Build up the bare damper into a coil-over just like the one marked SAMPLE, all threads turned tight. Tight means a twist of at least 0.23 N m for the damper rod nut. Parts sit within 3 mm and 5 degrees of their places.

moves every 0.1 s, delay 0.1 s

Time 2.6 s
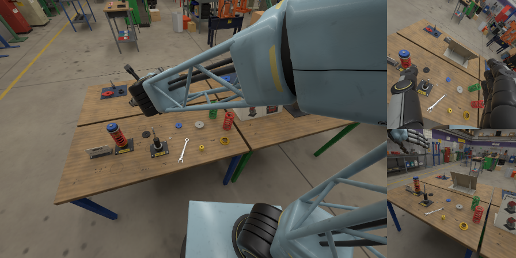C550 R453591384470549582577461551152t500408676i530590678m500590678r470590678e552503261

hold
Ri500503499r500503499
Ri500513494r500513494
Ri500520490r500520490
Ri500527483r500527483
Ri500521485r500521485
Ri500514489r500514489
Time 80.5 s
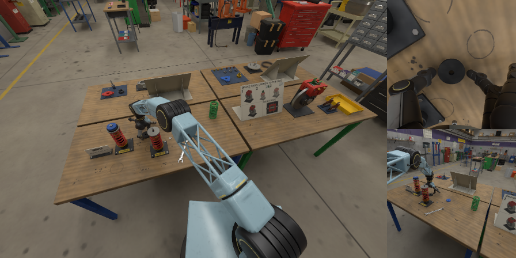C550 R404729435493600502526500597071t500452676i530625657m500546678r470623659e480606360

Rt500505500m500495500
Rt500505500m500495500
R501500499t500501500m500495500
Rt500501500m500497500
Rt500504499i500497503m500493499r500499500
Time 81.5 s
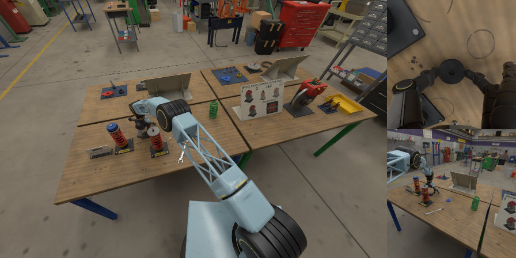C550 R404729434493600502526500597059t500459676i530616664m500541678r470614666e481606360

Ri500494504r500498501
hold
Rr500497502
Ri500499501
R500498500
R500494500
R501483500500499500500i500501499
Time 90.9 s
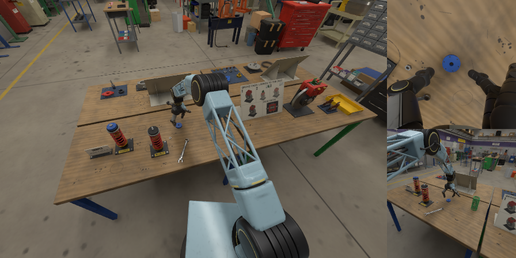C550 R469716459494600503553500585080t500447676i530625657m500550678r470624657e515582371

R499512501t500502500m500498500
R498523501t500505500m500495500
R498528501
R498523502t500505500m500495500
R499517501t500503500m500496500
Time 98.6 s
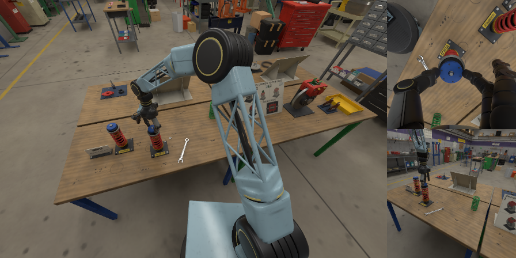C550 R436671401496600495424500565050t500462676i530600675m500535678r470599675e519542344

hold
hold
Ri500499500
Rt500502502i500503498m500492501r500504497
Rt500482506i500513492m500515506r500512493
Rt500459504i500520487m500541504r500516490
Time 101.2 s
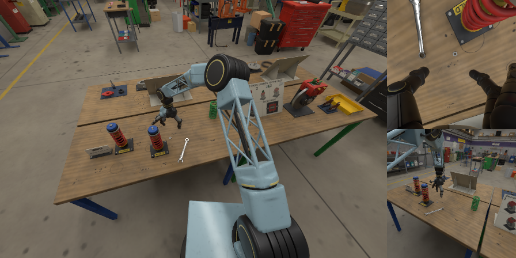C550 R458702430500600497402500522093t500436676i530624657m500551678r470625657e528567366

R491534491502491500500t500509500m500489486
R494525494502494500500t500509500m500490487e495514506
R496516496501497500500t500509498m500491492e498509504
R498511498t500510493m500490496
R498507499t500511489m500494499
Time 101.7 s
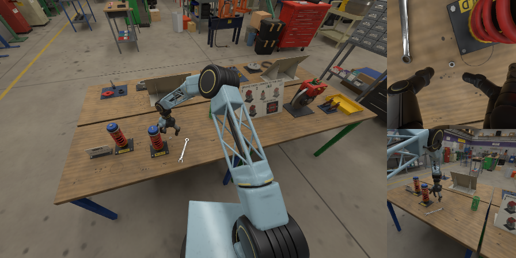C550 R454719427500600500400500508061t500448676i530624657m500533661r470625657e523576370

R499505499t500511485m500495499
Rt500510488
Rt500509492m500498500
R500500499t500507497
Rt500506499
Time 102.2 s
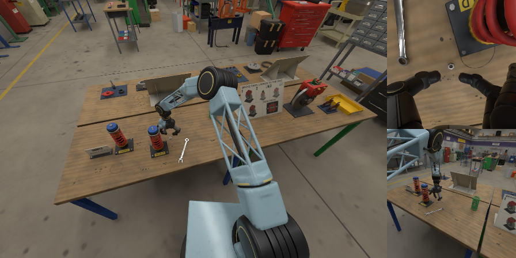C550 R454721427500600500400500508036t500466658i530624657m500525660r470625657e522578371

Rt500495503m500498499
Rt500503501m500501500
Rm500501500
hold
R500501500m500499500
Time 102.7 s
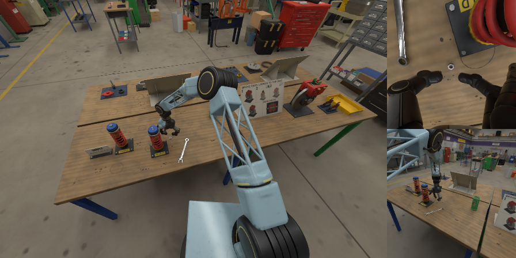C550 R454721426500600500400500508032t500470659i530624657m500525660r470625657e522578371

R500510501500499500500t500501499
R500520501t500504498i500496503m500493497r500496503
R500524501t500500499i500501500m500499500r500499500
R500520501t500504499i500498502m500494498r500497502
R501515500t500500501i500502498m500503502r500503498
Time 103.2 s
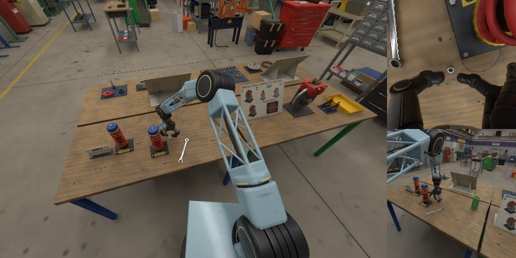C550 R454728427500600500400500507024t500474657i530622659m500521658r470622659e521582372

R501510500
R500505500
hold
hold
Ri500501500
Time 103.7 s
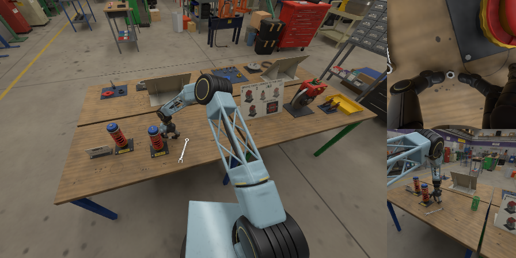C550 R453733427500600500400500507027t500474658i530624657m500524660r470625657e520586373

Rt500502500m500498500
Rt500505500m500495500
Rm500495500
Rt500504500m500495500
Rt500503500m500495500
Rt500503500m500495500
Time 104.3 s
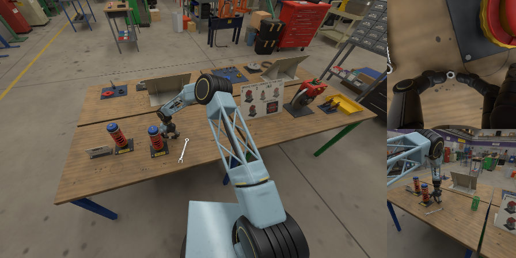C550 R454733427500600500400500507017t500478658i530625657m500519660r470625657e520586373

Rt500503500m500495500
Rt500499500m500499500
Rt500501499i500499501m500497498r500499501
Rt500502498i500496504m500495497r500496503
Ri500494505r500494505
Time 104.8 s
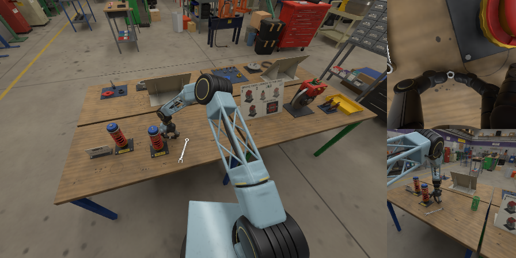C550 R453733427500600500400500507012t500480658i530625657m500515660r470625657e520586373

R501498500t500503498i500493505r500494505
R501495500t500504498i500494505m500495498r500492506
R502484503500499500500i500492506r500492506
R504471507500497500500t500504498i500492506m500494498r500492506
R507457510500493500500t500505498i500492505m500493497r500492505
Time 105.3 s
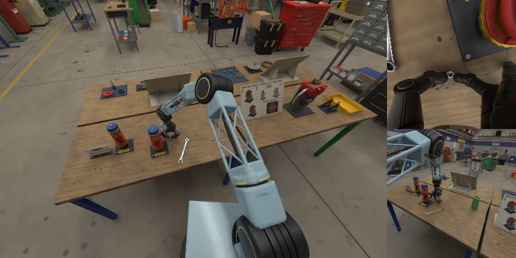C550 R454730427500600500400500507010t500480658i530616665m500514659r470614665e521584373

R508449511500488500500i500493505r500492505
R508446512500486500500t500506498i500492505r500493504
R507446511499486500500r500493504
R506445509499485500500i500497501r500494503e521480493
R505444508500485500500i500498501m500492496r500495503
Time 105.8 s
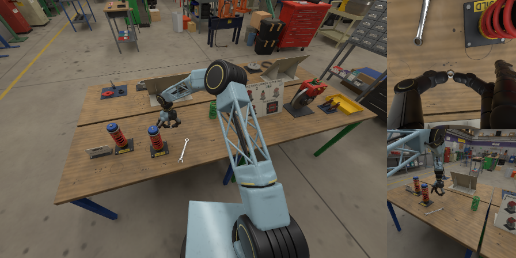C550 R458704433500600500401500486009t500481658i530603673m500514660r470603673e530571369

R505444506500486500500t500505497i500497501r500496502
R502445503499486500500i500496502r500496501
R498446497499485500500
R493448490500485500500i500496502r500498501
R485456479500486499500
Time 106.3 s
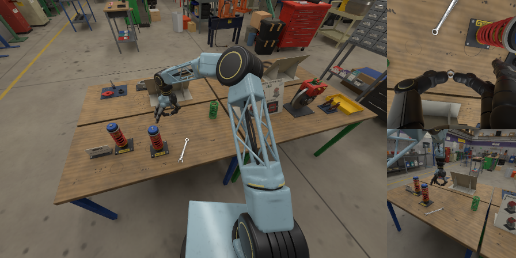C550 R459674435499600500409499459009t500481658i530599675m500514660r470595676e538559363

R478468468499486499500
R471484460499486499500e494486489
R470496456500486500500
R471504456500486500500
R473507459499487500500
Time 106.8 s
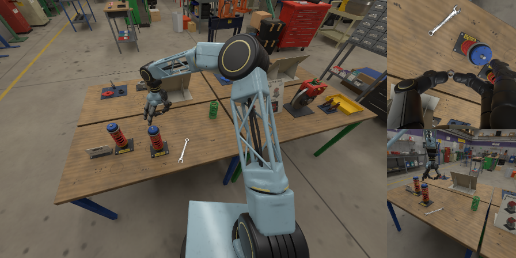C550 R447661418500600501423500437009t500481658i530596676m500514660r470595677e536549356

R478507469499490500500
R485506478499493500500
R490504484
R493503489
R496501493500499501500
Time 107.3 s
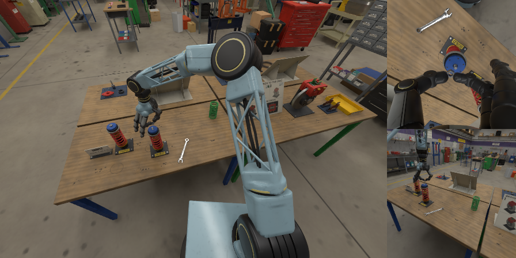C550 R437664402500600500434500425009t500481658i530596676m500514660r470595677e531548354

R497501496500496501500
R499500497500481500500
R500500499500464500500
R501500500500455500500e514515515
R501500500500453500500
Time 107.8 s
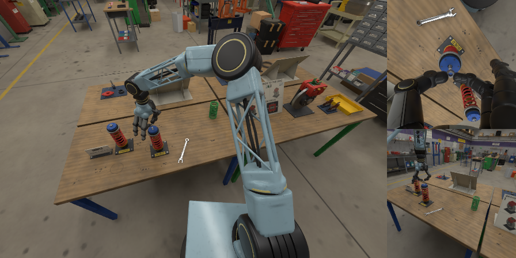C550 R436664400500600500457500410009t500481658i530596676m500514660r470595677e532549355

R501500500500453500500
R500500500500454500500
R501500500500455500500
R501501500500455500500
R500500500500456501500e511518513
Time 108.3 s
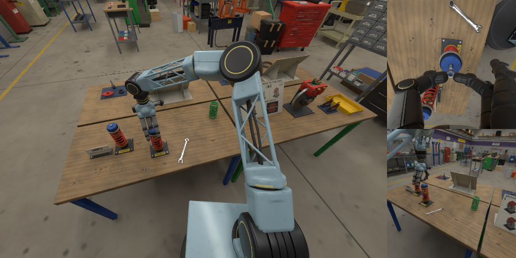C550 R436664400500600500541500409009t500481658i530596676m500514660r470595677e539557362

R500500500500467501500
R500500501500485500500
Ri500499500m500493497
R500500499
hold
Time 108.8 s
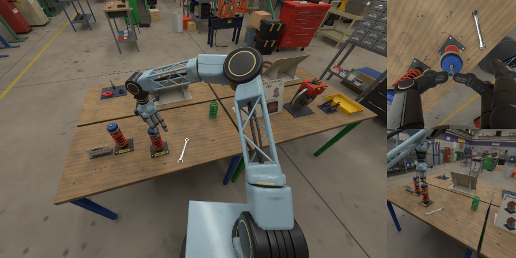C550 R436664401500600500578500437009t500481658i530595676m500514660r470595677e542562366

hold
hold
R501507499
R502513499
R502512500
